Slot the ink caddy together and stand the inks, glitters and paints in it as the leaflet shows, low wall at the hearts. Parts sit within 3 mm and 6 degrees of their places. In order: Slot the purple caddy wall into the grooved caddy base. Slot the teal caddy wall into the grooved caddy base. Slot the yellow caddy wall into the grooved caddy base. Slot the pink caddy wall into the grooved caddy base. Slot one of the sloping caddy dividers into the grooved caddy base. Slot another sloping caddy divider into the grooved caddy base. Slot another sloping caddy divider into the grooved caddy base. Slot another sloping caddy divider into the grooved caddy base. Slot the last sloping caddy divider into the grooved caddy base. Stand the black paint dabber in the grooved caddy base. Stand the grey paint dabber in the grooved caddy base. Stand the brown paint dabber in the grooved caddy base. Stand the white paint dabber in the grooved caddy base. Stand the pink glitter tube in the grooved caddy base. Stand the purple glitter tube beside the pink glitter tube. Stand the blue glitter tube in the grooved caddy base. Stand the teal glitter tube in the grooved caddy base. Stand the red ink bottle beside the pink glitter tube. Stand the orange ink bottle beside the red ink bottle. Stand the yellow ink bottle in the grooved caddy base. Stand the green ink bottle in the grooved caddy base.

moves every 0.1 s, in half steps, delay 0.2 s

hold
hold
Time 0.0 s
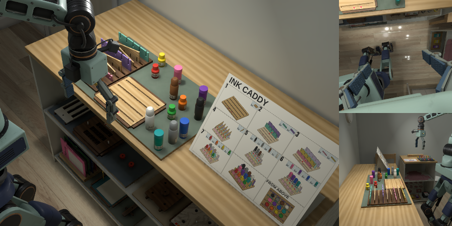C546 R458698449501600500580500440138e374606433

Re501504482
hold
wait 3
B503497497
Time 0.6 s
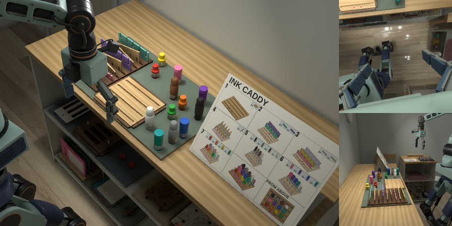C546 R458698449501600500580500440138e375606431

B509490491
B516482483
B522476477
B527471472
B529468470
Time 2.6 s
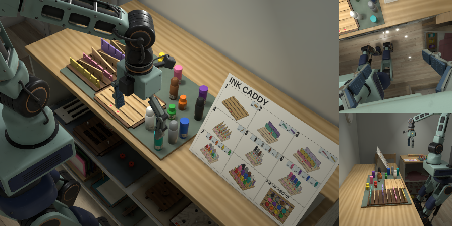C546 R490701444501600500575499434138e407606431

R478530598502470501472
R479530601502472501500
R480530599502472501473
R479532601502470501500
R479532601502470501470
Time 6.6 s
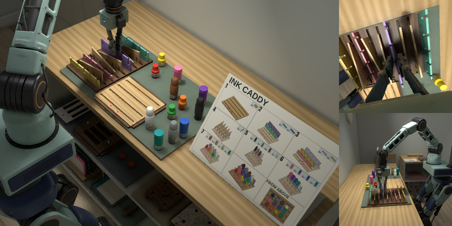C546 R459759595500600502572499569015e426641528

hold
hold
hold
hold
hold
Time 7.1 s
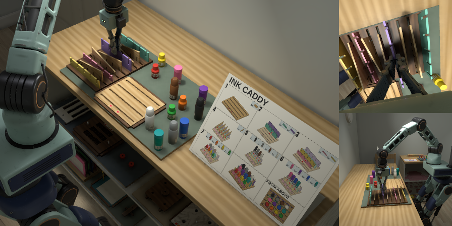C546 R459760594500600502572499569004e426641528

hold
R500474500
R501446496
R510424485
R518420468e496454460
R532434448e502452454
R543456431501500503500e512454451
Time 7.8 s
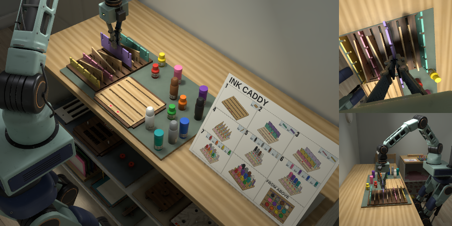C546 R460747592500600502572498569004e425633521

R549478422
R550492418501500503500
R550502418
R553506415499500502500
R551510417499500502500
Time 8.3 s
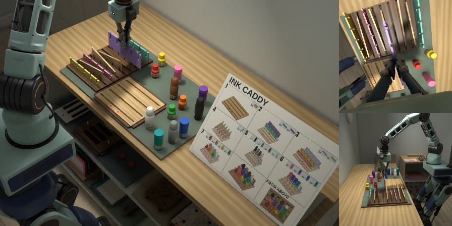C546 R472739572498600504572499569004e430622508

R550516418
R545532425502500501500
R539548436e529506496
R524554458
R512550479
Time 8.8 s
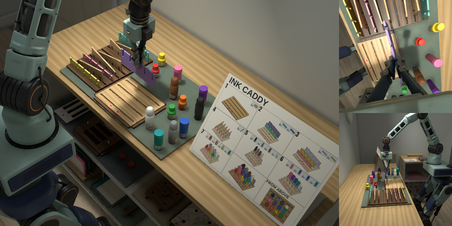C546 R486745550497600505572499569004e438620501

R505530493
hold
hold
hold
R500506500500502500500
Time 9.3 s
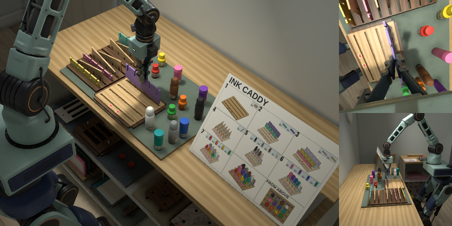C546 R489753546497600505572499569004e441622504

R500510500
R498512499
R498512499
R501510498
R503508499
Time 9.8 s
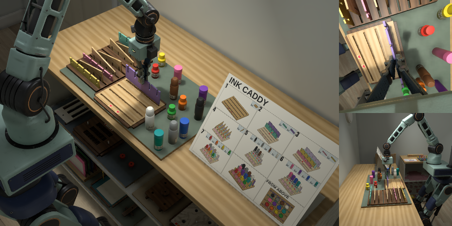C546 R488755546497600505573499569004e442623505

R500504500498500499500
R500504500
R499506502495500496500
R499506502494500493500
R497504503
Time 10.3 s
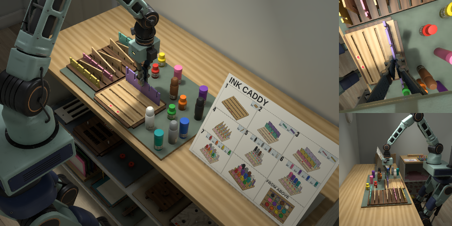C546 R489757546498600504573499569004e442624506

hold
hold
hold
R500500500
hold
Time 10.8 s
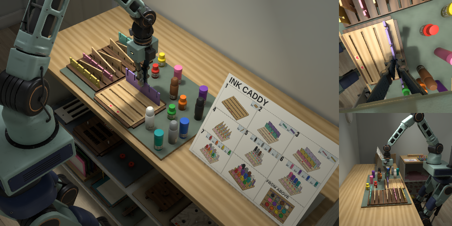C546 R488758546500600501573499569004e441625507

hold
R498500499500500500510
R498500499500500500508
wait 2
R500484500
R501456503
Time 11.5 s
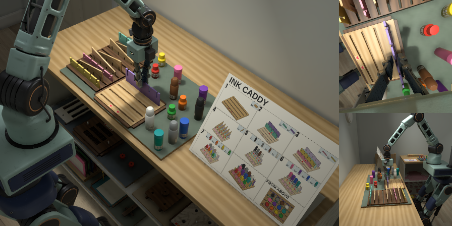C546 R488758546500600501573499569016e441624507

R499432515
R494422534
R488438560
R484466582e484518532
R481494595
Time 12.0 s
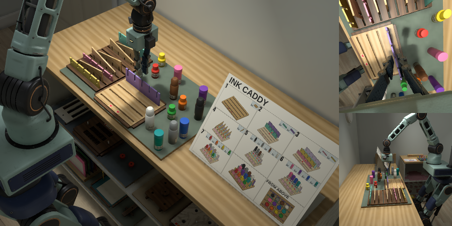C546 R487743551500600502573499569014e435620504

R480512597
R480520597
R482522598
R480522597
R480524597
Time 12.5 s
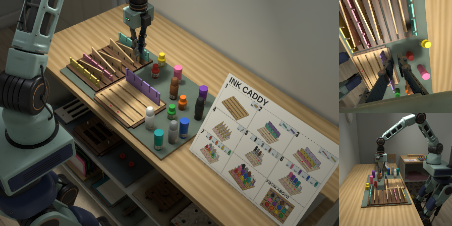C546 R482743577500600501573500569014e435632518

R481526595
R481528595
R483528584502500501500e501580548
R489530564e501570537
R492522538
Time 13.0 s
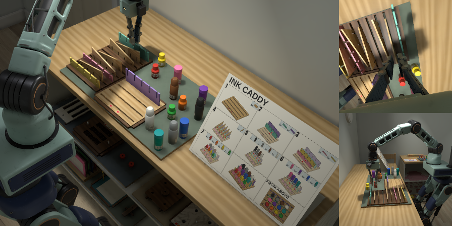C546 R476750604499600500573500569014e436653533

R498510516
hold
hold
hold
hold
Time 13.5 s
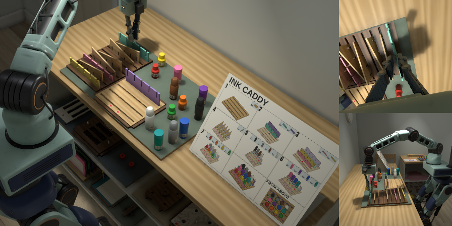C546 R475754611499600501573500569014e436659536

hold
R502498501
hold
hold
hold
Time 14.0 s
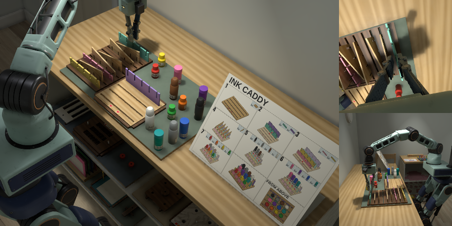C546 R475754611499600501573500569014e436658536

R500512500498500499500
R501524498
R500530500
R500528500
R500526500
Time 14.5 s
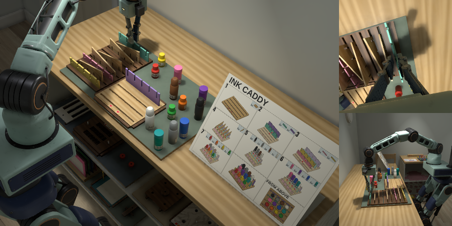C546 R476758611500600500573500569014e437661536

R500520500
R500510500
hold
hold
R500500500500500500486
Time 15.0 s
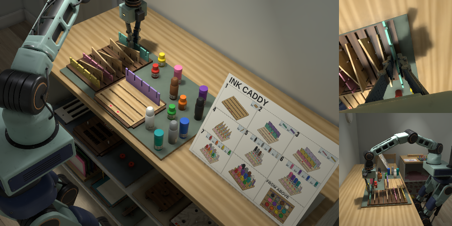C546 R476762611500600501573500569014e437663537

hold
hold
hold
hold
hold
hold
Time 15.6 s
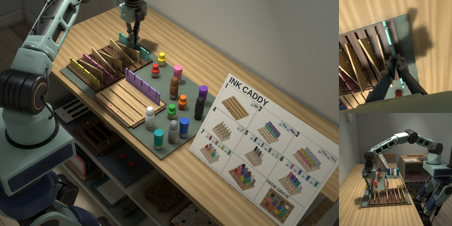C546 R476762611500600500573500569004e437663537

hold
R500468500
R499434497
R500408487
R502406471
R505420442
R507442415502500501500
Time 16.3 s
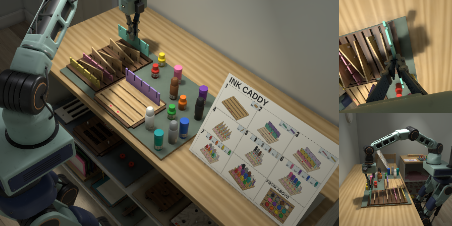C546 R476747609500600501573499569004e436651532

R507470398501500503500
R509488390e486426441
R510500388
R509502390499500502500
R509504390
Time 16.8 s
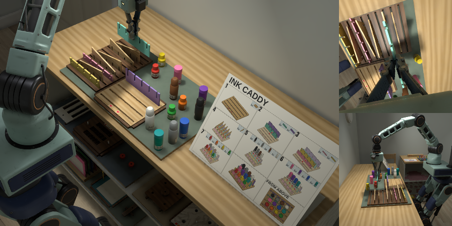C546 R478737583499600503573499569004e432628515

R509504390499500502500
R507512390499500502500
R508524394
R507546407499500502500
R505566425
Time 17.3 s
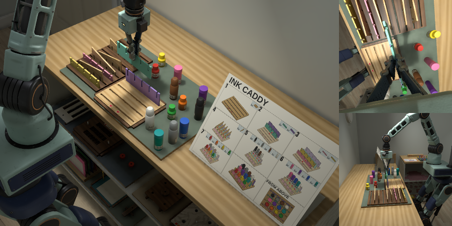C546 R480739553498600504573499569004e433616499

R504572455e521518519
R501564479
R500538496
hold
hold
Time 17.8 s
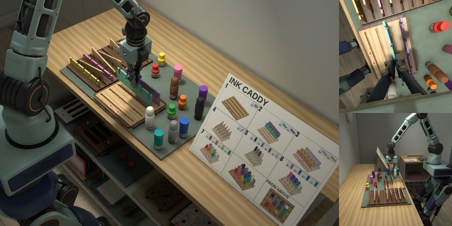C546 R481756539497600503572500569004e438620501

R500498500
R500500500
R500504500502500501500
R500510500
R500512500502500501500
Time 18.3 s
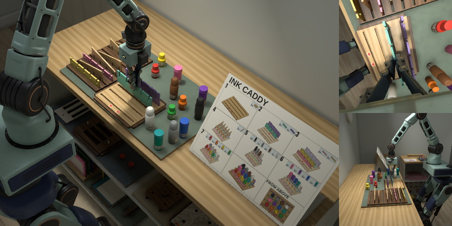C546 R481757539497600504572499569004e438620501

R500512500
R500510500
R500506500
R501504498
R501504498499500497500
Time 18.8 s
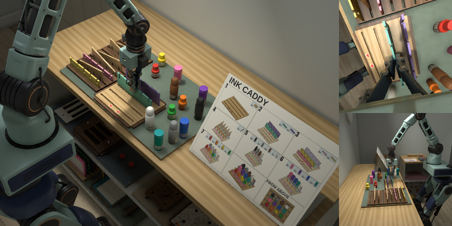C546 R481759539497600505572499569004e440621502

R500506500496500494500
R499508504494500493500
hold
hold
hold
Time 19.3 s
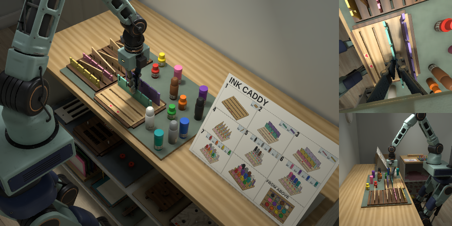C546 R481761539500600501573499569004e438622505

R500500500500500500510
R500500500500500500508
hold
hold
R498484499
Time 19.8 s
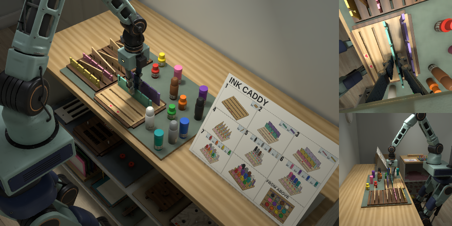C546 R481761539500600502573499569014e438622505

R500456500
R494432504
R481418512
R460426521
R438448534
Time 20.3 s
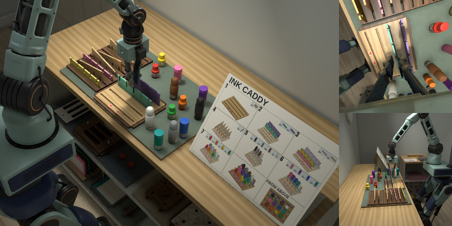C546 R479747540500600502573498569014e432616498

R424474544
R417494550e460500510
R415506549
R413514548
R413518548
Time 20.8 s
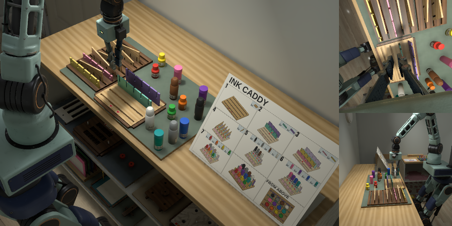C546 R459741552500600501573499569014e421613496

R416520547
R418528546
R424540542
R440548535
R464552521
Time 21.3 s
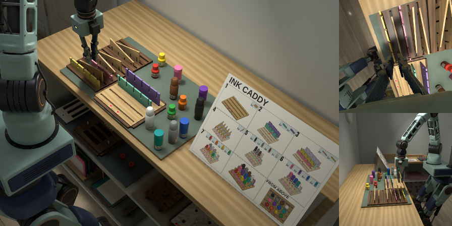C546 R436748565500600501573499569014e413617504

R484540509
R497518503e495510513
hold
hold
hold
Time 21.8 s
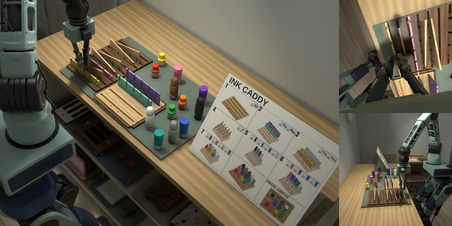C546 R431756568500600501573499569014e411622511

hold
R499512502
R499524504
R499528504
R500528500
